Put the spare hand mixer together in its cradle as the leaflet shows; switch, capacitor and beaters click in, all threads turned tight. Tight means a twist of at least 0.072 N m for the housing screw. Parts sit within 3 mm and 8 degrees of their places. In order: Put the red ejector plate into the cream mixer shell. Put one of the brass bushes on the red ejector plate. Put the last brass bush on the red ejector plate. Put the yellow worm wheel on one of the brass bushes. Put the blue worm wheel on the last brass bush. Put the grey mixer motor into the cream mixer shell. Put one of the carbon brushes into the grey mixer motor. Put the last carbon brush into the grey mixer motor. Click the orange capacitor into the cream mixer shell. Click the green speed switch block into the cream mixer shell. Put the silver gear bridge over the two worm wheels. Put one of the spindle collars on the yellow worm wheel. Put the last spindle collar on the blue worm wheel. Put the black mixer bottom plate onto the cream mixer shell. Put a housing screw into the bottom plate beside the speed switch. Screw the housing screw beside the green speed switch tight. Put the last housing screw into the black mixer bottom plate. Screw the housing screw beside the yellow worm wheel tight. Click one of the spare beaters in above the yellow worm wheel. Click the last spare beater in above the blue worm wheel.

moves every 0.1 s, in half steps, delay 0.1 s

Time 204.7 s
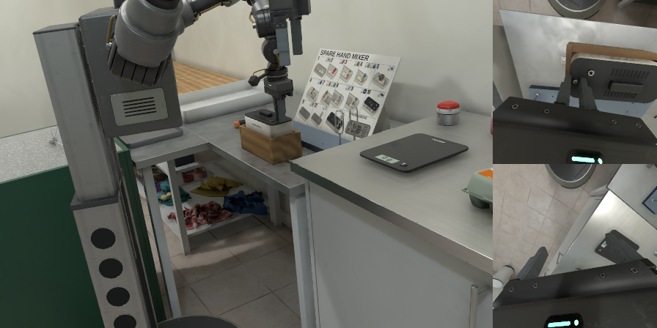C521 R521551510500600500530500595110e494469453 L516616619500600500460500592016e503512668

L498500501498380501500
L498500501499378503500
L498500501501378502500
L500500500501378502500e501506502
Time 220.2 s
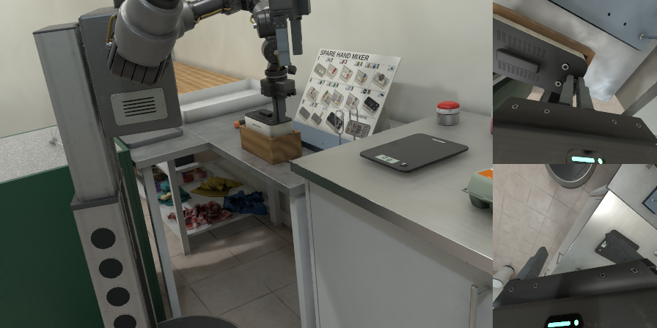C521 R521551510500600500530500595110e494469453 L516616619499600500558500418008e503520672

L500500500500570500500
L500500500500570500500
L500500500500572500500
L500500500499570498500
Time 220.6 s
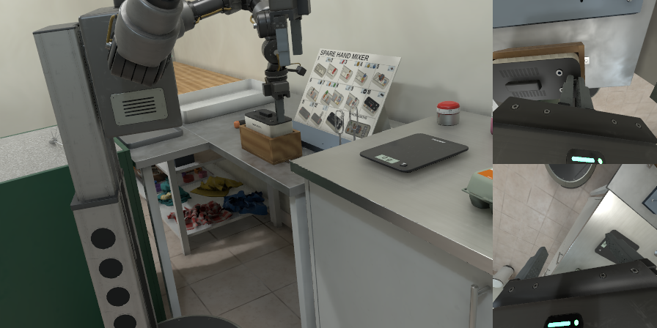C521 R521551510500600500530500595110e494469453 L516616619499600500512500401008e503519671

L500500500498570501500e499492498
L500500500498570501500
L500500500500566500500
L500500500500544500497
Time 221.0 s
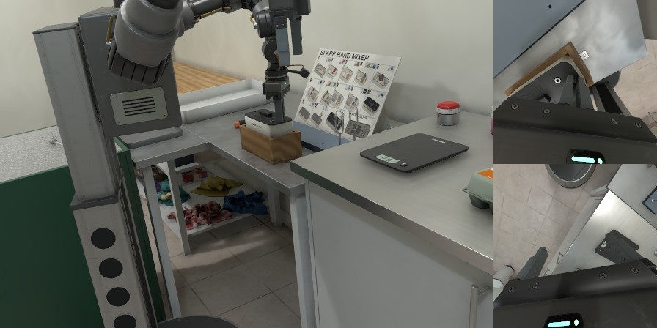C521 R521551510500600500530500595110e494469453 L516616619499600499463499407008e503518671

hold
hold
hold
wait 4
L500500500499520498500
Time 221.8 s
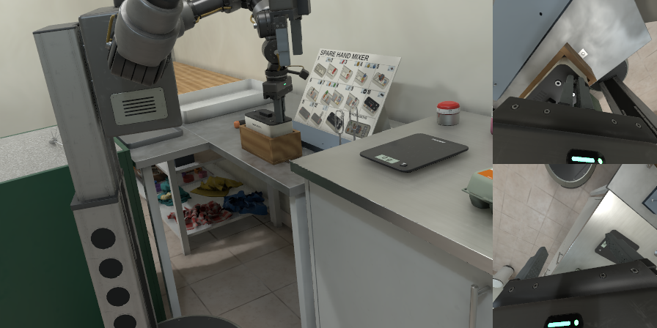C521 R521551510500600500530500595110e494469453 L516616619499600500451499413008e503518671

L500500500499534498500
L500500500500528500500
hold
L500500500500504500500
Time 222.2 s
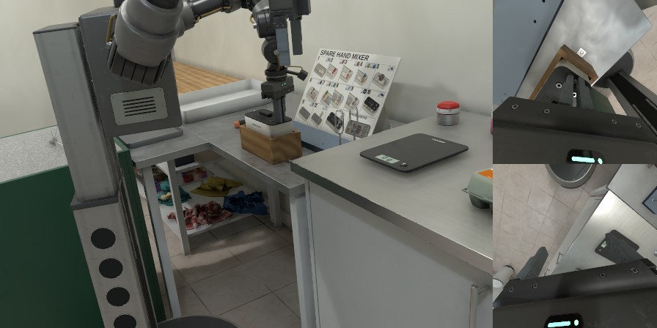C521 R521551510500600500530500595110e494469453 L516616619500600500438499422008e503518671

hold
hold
L500500500500500500510
L500500500500500500504
hold
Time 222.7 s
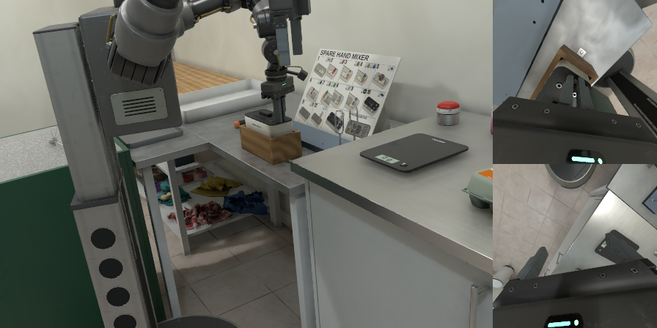C521 R521551510500600500530500595110e494469453 L516616619500600499437499422008e503518671

hold
L500490500
L498474501
L516466496500488500500
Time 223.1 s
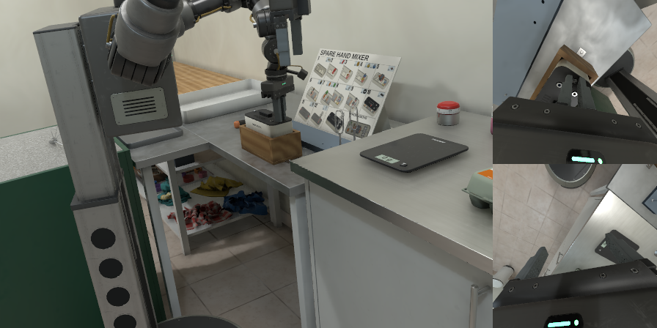C521 R521551510500600500530500595110e494469453 L516615619500600499437499422012e503518671

L547470487500464500500
L573478479500442500539e517488463
L589486474500432500500e523494452
L597488473500428500500
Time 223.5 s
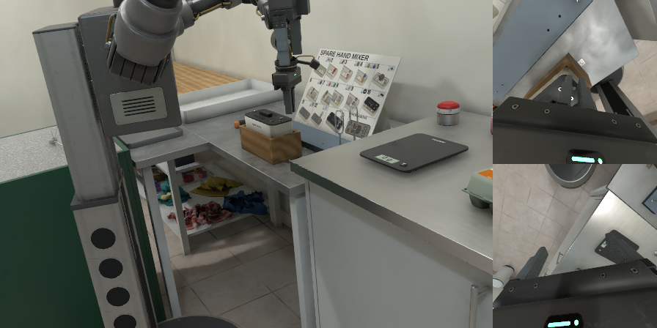C521 R521551510500600500530500595110e494469453 L526609616500600499462499408017e504514668

L597488473502424499500
L595486474502424499500
L595488474501426497500
L586492478501434497500
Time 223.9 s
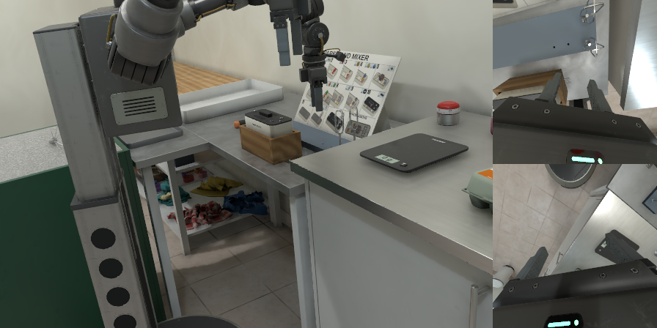C521 R521551510500600500530500595110e494469453 L547607610499600500514500401051e510515656

L570498480500444500500e519506436
L549500487500462500500e511494448
L524500495501482497500
hold
